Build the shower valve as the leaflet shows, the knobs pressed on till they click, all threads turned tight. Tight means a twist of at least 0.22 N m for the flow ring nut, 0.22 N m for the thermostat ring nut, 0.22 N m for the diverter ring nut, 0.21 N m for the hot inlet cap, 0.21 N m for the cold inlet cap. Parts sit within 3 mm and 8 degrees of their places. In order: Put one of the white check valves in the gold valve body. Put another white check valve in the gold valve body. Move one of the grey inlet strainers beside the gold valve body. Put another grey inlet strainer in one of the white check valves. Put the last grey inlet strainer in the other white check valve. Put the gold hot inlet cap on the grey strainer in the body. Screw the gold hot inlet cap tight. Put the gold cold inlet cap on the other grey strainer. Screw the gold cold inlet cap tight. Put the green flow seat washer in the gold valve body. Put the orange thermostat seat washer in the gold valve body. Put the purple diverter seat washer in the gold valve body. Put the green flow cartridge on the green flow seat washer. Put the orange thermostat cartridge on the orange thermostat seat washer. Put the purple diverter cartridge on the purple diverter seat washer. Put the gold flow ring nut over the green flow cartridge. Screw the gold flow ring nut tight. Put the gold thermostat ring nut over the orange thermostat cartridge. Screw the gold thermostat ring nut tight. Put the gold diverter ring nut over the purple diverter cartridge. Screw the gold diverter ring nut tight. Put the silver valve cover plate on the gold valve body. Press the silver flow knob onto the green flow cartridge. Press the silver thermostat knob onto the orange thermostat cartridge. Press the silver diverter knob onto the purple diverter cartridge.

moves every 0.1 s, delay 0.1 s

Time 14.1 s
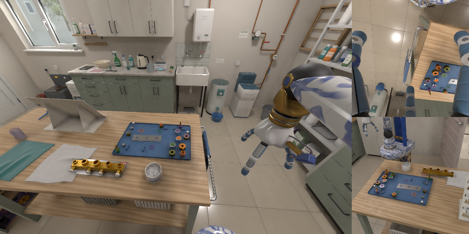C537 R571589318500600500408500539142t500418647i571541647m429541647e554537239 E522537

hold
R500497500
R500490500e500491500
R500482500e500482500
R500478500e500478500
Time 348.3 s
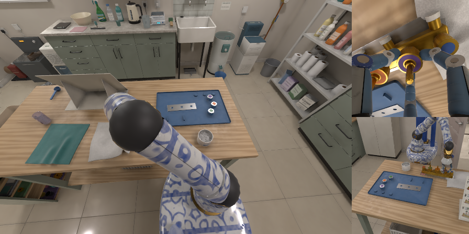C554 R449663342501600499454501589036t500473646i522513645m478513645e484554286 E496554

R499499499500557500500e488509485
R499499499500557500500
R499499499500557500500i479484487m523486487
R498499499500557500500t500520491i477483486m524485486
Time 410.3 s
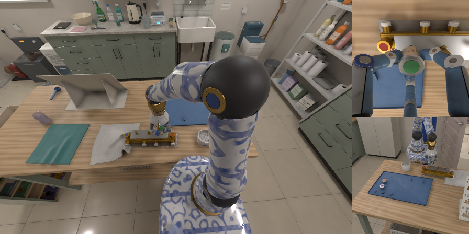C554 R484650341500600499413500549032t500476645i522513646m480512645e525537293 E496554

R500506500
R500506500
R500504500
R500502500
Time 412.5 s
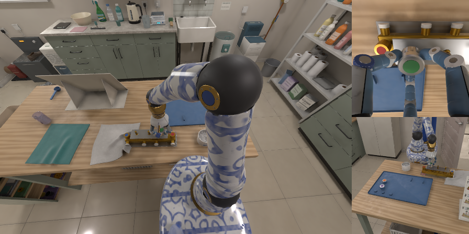C554 R484653341500600499413500549032t500476645i522512646m480511645e524537295 E496554

hold
R500497501500501500500t500517493i477487488m521488489
R500497501500502500500t500501500i499500500m501500500
Rt500499500i500501500m499500500
R500496500501502500500t500499499i500501499m499500499
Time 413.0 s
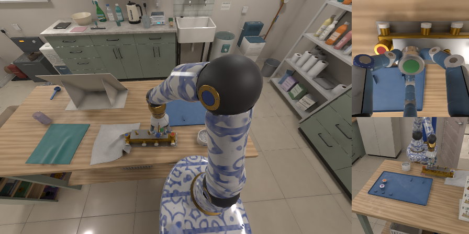C554 R484653341500600499413500550036t500474646i524513647m479512646e524537295 E496554

R500492500t500499499i500501499m499500499
R500486500t500499499i501500499m499501499
R503480502t500493500i506503499m494504500
R508477506t500492501i506503500m493505501
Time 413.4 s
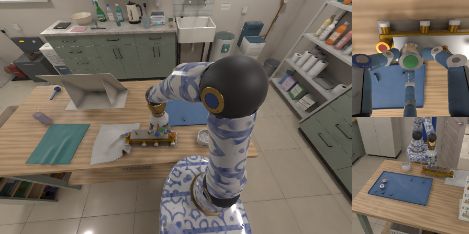C554 R484648342500600500414500551040t500472645i525515646m477513645e526536291 E496554

R524485517499501500500t500495501i504503500
R540495530499502500500m497502501
R547500535500503500500
R548501535500503500500
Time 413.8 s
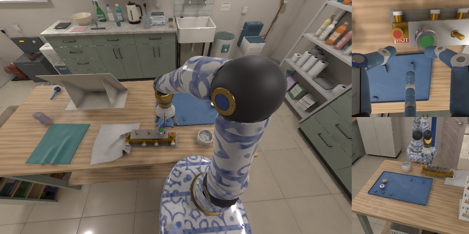C554 R497643351499600499415500553054t500465646i530518646m470517646e530536292 E496554

R548501535500502499500
R548501536501502499500
R547501535501503500500
R547501535501503500500
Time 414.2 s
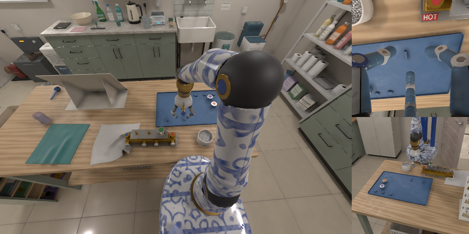C554 R516643365499600499417500556054t500465646i530518646m470517646e533537298 E496554

R547502535501503499500
R547503535
R547504535501502499500
R548506535501503500500
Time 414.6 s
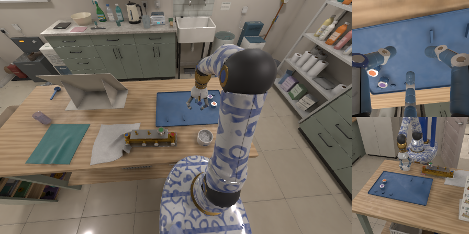C554 R540644382499600499419500559054t500465646i530518646m470517646e540544313 E496554

R547508535501503500500
R546511535501503499500
R545516534
R541522531501502500500
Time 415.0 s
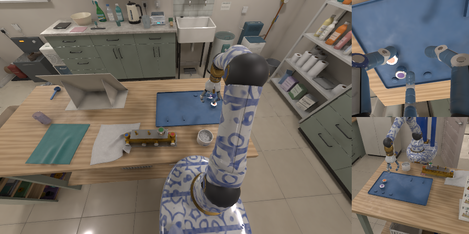C554 R561648397499600499422500563054t500465646i530518646m470517646e548555326 E496554

R530527523501502500500
R518528514501502499500
R508523507
R502516503
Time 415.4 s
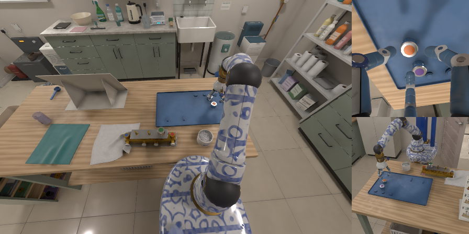C554 R573660405500600499424500565054t500465646i530518646m470517646e554566335 E496554

R500508501501501500500
hold
hold
hold
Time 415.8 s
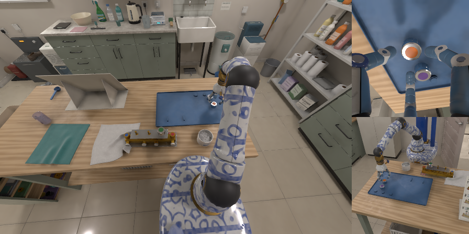C554 R573663406500600500424500565054t500465646i530518646m470517646e554566335 E496554

R499507500
R499514501
R499517501
R500517501
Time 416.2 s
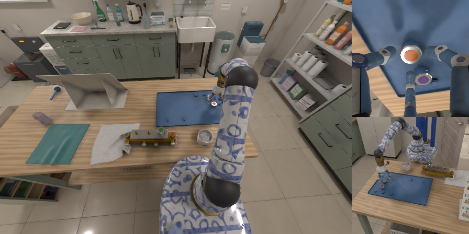C554 R573668406500600500424500565054t500465646i530518646m470517646e554569337 E496554

R500514500
R500511500
R500507500
R500504500
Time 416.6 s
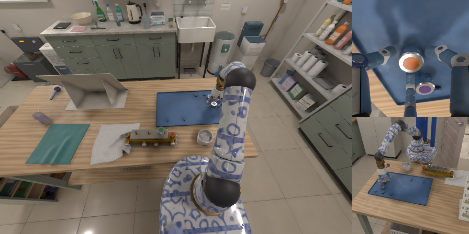C554 R573673406500600500424500565054t500465646i530518646m470517646e555571338 E496554

R500502500
hold
hold
R500500500500499500500t500502500i499499500m502499500
R500500500500498500500t500505500i497498500m504498500
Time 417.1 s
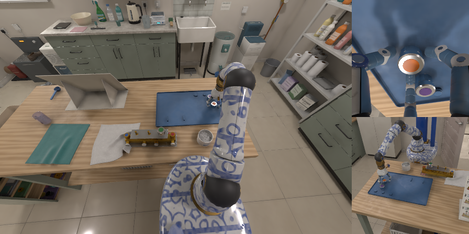C554 R573674407500600500424500565054t500465646i530518646m470517646e555571339 E496554

R500500500500498500500
Rt500505500i497498500m504498500
R500499500500498500500t500505500i497498500m504498500
Rt500504500i497498500m504498500
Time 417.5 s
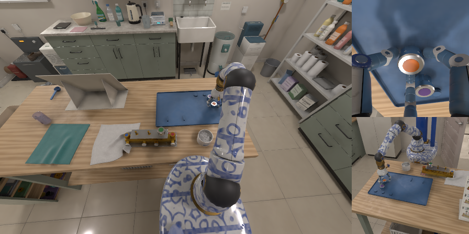C554 R573674407500600500423500563045t500471646i527516646m474515646e555571339 E496554

R500500500500498500500t500505500i497498500m504497500
R500499500t500500501i497498500m504497500
R500493499500499500500t500499500i501500500m504497500
R499486499t500513495i485491494m515492493
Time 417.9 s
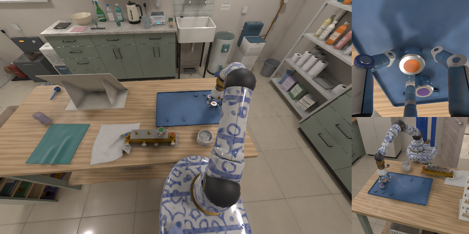C554 R573673406500600500421500561038t500474647i525514646m478513647e555571338 E496554

R497477498500499500500t500527487i470483483m529484482
R493468496t500535479i460478470m537479469
R483460489500499500500t500532480m536479471e485474482
R472457482500498500500t500531481i461477471
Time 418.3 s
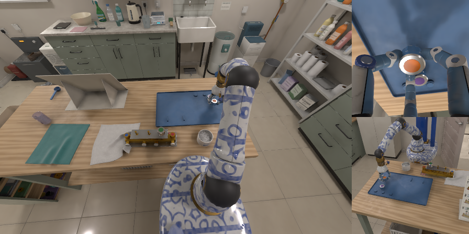C554 R571664406500600500420500560032t500478646i523514646m481512645e554566335 E496554

R462464477500498500500i462476471
R456473472499498500500t500530482
R452480470
R451485469499498500500
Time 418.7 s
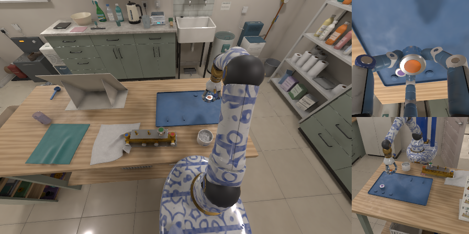C554 R553647394500600501418500558032t500478645i523515646m481512645e542549319 E496554

R450489469
R449492469499498501500
R449494468499498501500
R449495468499498500500
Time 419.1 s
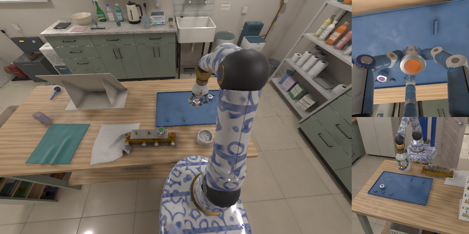C554 R531643381500600501417499555032t500478645i523515646m481512645e535541307 E496554

R449496468499498500500
R449498468
R450499468499498501500i462475470m536480472
R450499469
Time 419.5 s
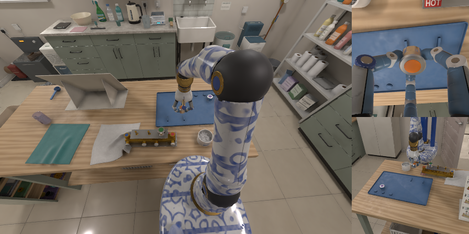C554 R508642367500600501416500553032t500478645i523515646m481512645e530538299 E496554

R449499469499498500500
R449500468499498500500
R450502468499498501500
R452503470
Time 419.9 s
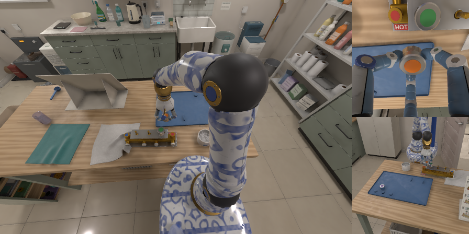C554 R488642355501600500414500551032t500478645i524514646m481512645e525537296 E496554

R459504475500498501500
R468504480
R479506486
R488506492
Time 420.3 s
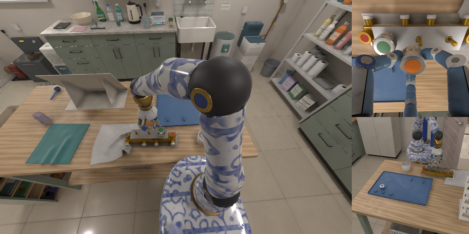C554 R470643343500600500413500549032t500478645i524514646m481512645e520538295 E496554

R495504497
R499501499
hold
hold
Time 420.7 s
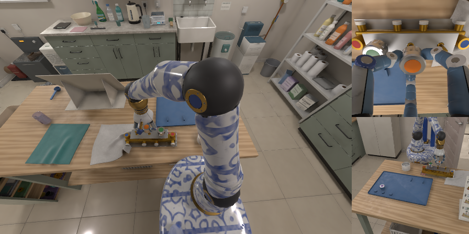C554 R467645341500600500413500549032t500478645i524514646m481512645e518539296 E496554

R501500501
R501501501
R501503501
R501504501
R501505501
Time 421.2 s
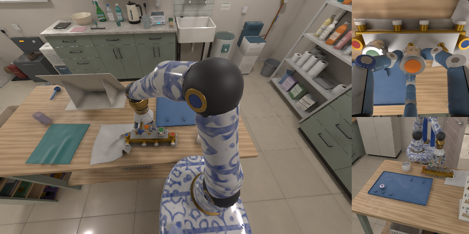C554 R467646342499600500413499549032t500478645i524514646m481512645e518539296 E496554

R500506500
R500506500
R500506500
R500506500
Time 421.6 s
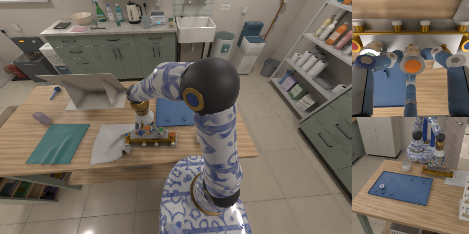C554 R467649342500600500413500549032t500478645i524514646m481512645e517540297 E496554

R500507500
R500507500
R500505500
R500504500
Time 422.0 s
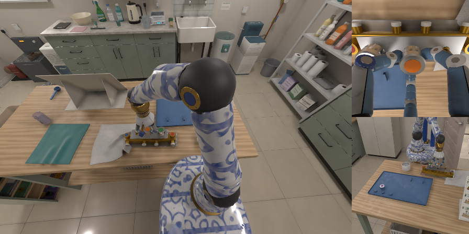C554 R467652342500600500413500549032t500478645i524514646m482512645e516541299 E496554

R500503500
hold
Rt501529483m535480473
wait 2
R500502500
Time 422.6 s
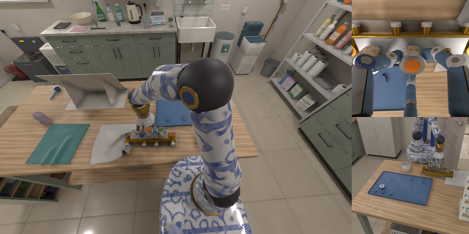C554 R467653342499600500413500549032t500478645i524514646m481512645e516541299 E496554

R500504500
R500506500
R500508501
R500509501
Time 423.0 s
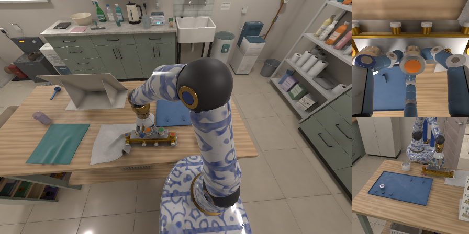C554 R467654342499600500413499549032t500478645i524514645m482512645e515541300 E496554

R500509501t500530482i461478472m535479472
R500509500
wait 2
R500506501
R500503501
R500500501
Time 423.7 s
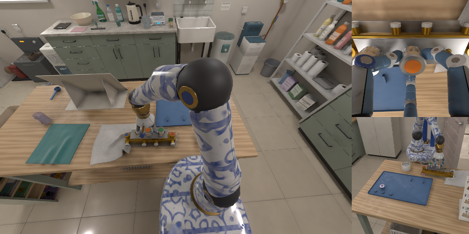C554 R467654342499600500413499549032t500478645i524514645m482512645e515541300 E496554

R500498501
R500497501
R500496500500500500500
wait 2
Rt500516492i478487489m520488488
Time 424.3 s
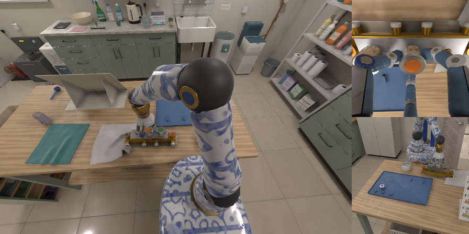C554 R467653341500600500413500549032t500478645i524514646m481512645e516541299 E496554

R500497501500501500500t500501500i499500500m501500500
R500497501500502500500t500499500i501500500m499500500
R500496500500502500500t500499500i501501500m499501500
R500492500t500499499i500501499m499501499
R501486500t500499499i500501499m498501499
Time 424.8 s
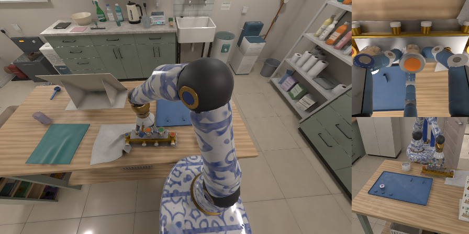C554 R467652342500600500414500551039t500474646i527516647m479513646e516541298 E496554

R504479502t500493499i505503499m492504500
R510477508t500491500i506503500m491504501
R525485521t500493501i504502500
R540496534i500500501
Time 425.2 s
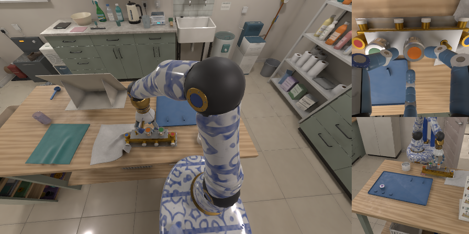C554 R470643345499600500414499551052t500466645i532518646m472516646e521538296 E496554

R547500540
R548500540
R548500539i499499500
R548501539m500500501
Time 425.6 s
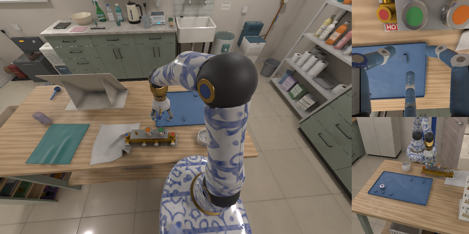C554 R491643362499600499414500551054t500465646i531518647m470517646e526540302 E496554

R548501540
R548501540
R548502539
R548502539
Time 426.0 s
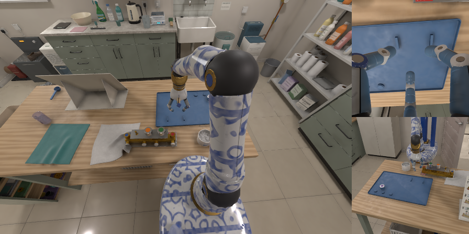C554 R513643379499600499414500551054t500465646i531518647m470517647e532544312 E496554

R548502540
R547503540
R547505539
R547506539
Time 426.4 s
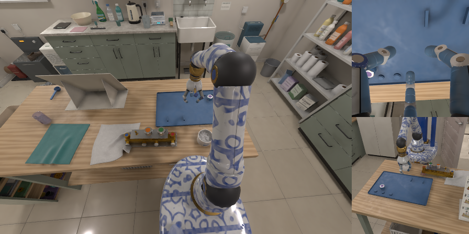C554 R534645396499600498414500551054t500465646i531518647m470517647e539552324 E496554

R547507539
R547510539502500500500
R546516538
R543521536
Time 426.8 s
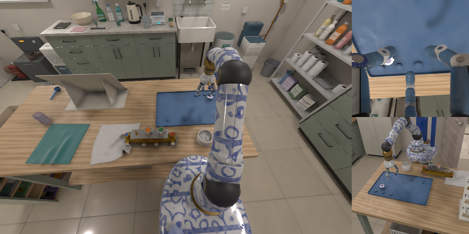C554 R556648414499600499414500551054t500465646i531518647m470517647e549568338 E496554

R532526527
R520528518
R509523510
R503517504
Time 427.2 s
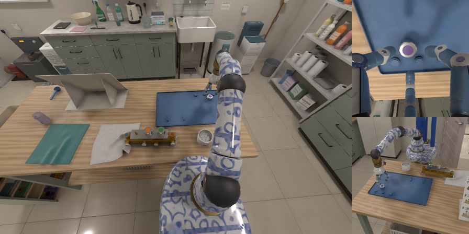C554 R568658423499600499414500551054t500465646i531518647m470517647e554583345 E496554

R500508501
hold
hold
hold
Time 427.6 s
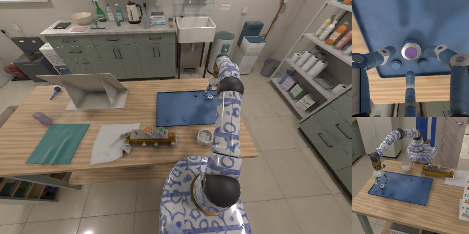C554 R569663424500600500414500551054t500465646i531518647m470517647e554585346 E496554

R499506501
R500513501
R500517501
R500518500
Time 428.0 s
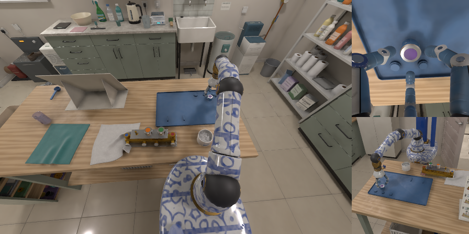C554 R569667425500600500414500551054t500465646i531518647m470517647e554587347 E496554

R500515500
R500510500
R500506500
R500504500
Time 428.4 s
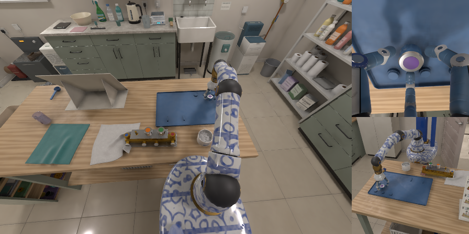C554 R569672425500600500414500551054t500465646i531518647m470517647e554589347 E496554

R500502500
hold
R500500500
hold
R500500500500499500500t500502501i497499500m503498500
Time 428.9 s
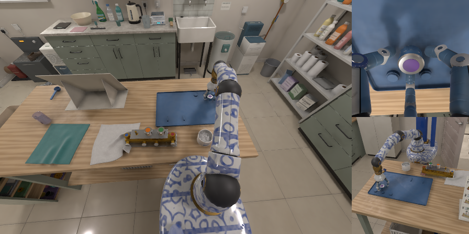C554 R569674425500600500414500551054t500465646i531518647m470517647e554590348 E496554

Rt500504501i495497500m505497500
R500500500500499500500t500505500m505497500
R500500500500498500500t500506500i496497500m505497500
R500499500500498500500t500506500i495497500m505497500
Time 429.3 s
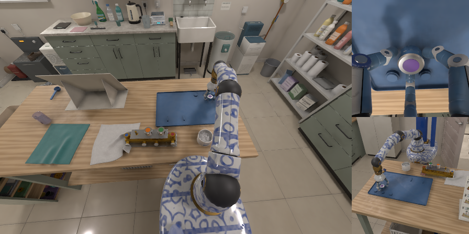C554 R569674425500600500413500549043t500470647i526515647m475514647e554590348 E496554

R500499500500498500500t500506500m505497500
R500500500500498500500t500501500i499500500m505497500
R500500499500498500500t500508497i491495496m509495496
R500499499t500521490i475485486m525486485
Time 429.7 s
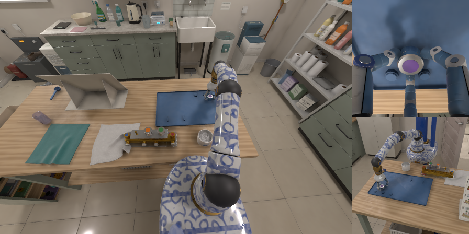C554 R569674425500600500411500546037t500473647i524514647m479512647e555590348 E496554

R500493500t500526487i469482480m530483479
R499485500i470483481m529483480
R496475497m528483481
R491467493i470484482
